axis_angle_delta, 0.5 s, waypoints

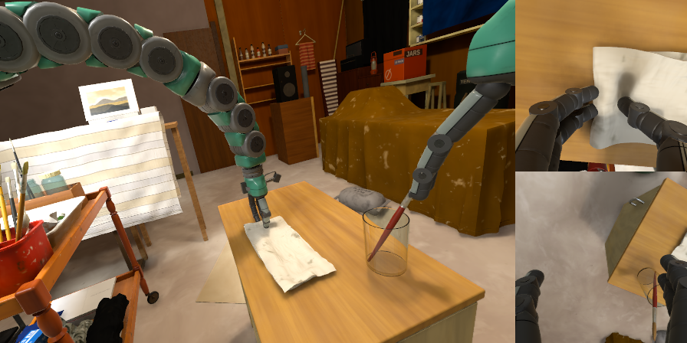R 680 -196 261, 0 0 -100, -24 97 0, 126, tips 0 -75 146, 12 74 147, -12 74 147. L 694 329 18, 0 0 -100, -18 -98 0, 21, tips 0 27 145, 12 -11 147, -12 -10 147. Camera 417 -241 374, 43 85 -30, 85 -50 -18

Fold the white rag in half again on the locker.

right position: 0.0 0.0 0.0
left position: -0.1 -0.5 -0.2; rotation: 0.46 0.80 -0.37 0.1; gripper: 1.1; thumb: 0.0 -0.1 0.0; index: 0.0 1.0 -0.1; middle: 0.0 0.8 -0.1
